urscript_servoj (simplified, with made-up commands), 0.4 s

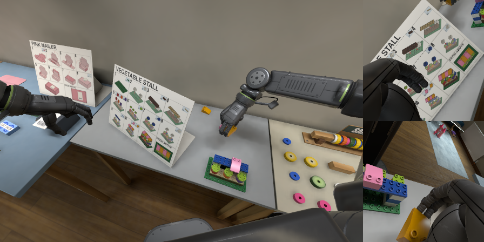R joints 97 65 -110 102 128 -73 -92, 418 -251 142, 1 -1 -100, -47 88 -1, 43, tips 12 8 104, 20 63 105, 6 63 105, -9 35 47, -18 35 43. L joints 133 77 -125 122 114 -56 -21, 424 237 269, 0 0 -100, -50 87 0, 54, tips 12 -6 104, 20 -73 105, 6 -73 105, -8 -34 55, -18 -33 50. Torso joints 672. Base. Head -10 50. Camera 129 -13 588, 63 -11 -77, -17 -98 0
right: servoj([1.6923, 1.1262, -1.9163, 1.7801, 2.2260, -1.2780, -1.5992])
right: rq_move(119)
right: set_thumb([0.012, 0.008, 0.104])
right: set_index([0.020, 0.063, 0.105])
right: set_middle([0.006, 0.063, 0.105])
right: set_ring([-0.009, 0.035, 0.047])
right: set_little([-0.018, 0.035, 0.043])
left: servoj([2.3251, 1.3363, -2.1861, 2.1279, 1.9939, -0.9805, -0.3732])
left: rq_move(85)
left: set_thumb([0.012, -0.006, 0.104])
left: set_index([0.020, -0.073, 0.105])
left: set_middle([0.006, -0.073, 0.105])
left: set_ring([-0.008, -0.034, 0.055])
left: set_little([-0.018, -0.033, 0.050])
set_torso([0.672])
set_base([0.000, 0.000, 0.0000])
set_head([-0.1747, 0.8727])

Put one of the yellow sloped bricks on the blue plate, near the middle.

right: servoj([1.7600, 1.0933, -2.0643, 2.0927, 2.1451, -1.3256, -1.7852])
right: rq_move(165)
right: set_thumb([0.013, 0.023, 0.103])
right: set_index([0.019, 0.056, 0.104])
right: set_middle([0.005, 0.056, 0.104])
right: set_little([-0.018, 0.034, 0.044])
left: servoj([2.3265, 1.3350, -2.1849, 2.1264, 1.9955, -0.9818, -0.3728])
left: rq_move(84)
set_torso([0.671])
